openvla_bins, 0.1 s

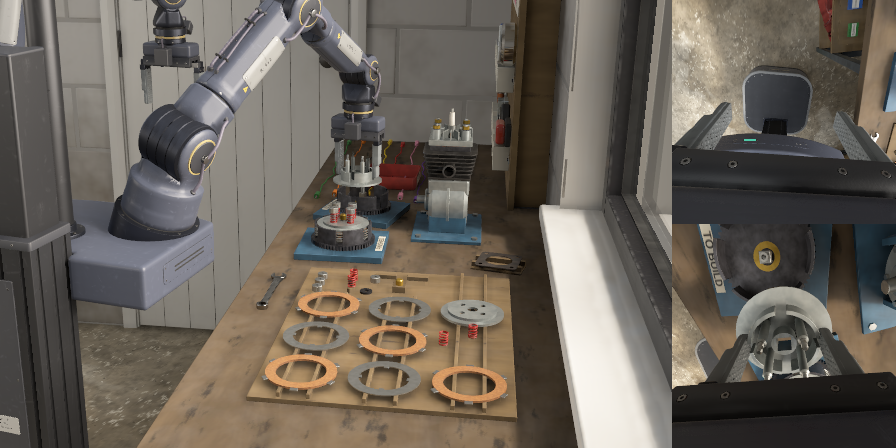R 48 -120 2088, 0 95 31, 93 11 -34, 73. L -348 -266 2014, 0 95 31, 94 11 -31, 110. Base. Camera 668, 0 -95 -31

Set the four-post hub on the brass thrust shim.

131 127 146 128 129 129 146 128 128 128 128 128 128 255 128 128 128
